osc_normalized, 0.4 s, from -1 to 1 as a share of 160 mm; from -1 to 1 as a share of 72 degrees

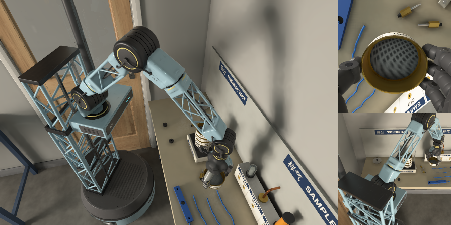R 743 -141 160, 0 0 -100, 49 87 0, 97, tips 0 -62 176, 30 52 178, 0 59 178, -30 50 178. Base. Camera 689 -664 1093, -21 67 -71, 96 28 -2

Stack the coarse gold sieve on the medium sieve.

[-0.112, 0.334, 0.466, 0.000, 0.000, 0.000, -0.08, 0.000, 0.000, 0.000, 0.000, 0.000, 0.000, 0.000, 0.000, 0.000, 0.000, 0.000, 0.000, 0.000, 0.000, 0.000]
